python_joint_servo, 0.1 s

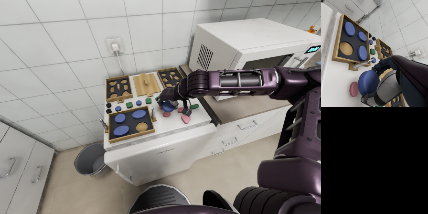R joints 102 56 -106 129 64 -50 22, 452 -106 123, 21 -14 -97, 55 84 0, 48, tips 13 9 105, 21 70 105, 6 69 105, -8 35 47, -18 35 43. Torso joints 645. Base. Camera 127 -16 512, 63 -11 -77, -17 -99 0
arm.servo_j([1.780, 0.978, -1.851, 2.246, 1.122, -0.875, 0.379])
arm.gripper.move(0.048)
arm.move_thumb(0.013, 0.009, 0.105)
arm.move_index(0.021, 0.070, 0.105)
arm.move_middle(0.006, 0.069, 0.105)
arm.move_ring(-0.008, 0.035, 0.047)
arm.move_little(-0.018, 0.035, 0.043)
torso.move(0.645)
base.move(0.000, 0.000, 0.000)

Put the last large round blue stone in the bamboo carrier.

arm.servo_j([1.765, 0.816, -1.829, 2.308, 1.017, -0.950, 0.596])
arm.gripper.move(0.034)
arm.move_thumb(0.014, 0.024, 0.103)
arm.move_index(0.020, 0.063, 0.105)
arm.move_middle(0.005, 0.061, 0.103)
arm.move_ring(-0.009, 0.035, 0.047)
arm.move_little(-0.018, 0.034, 0.043)
torso.move(0.644)
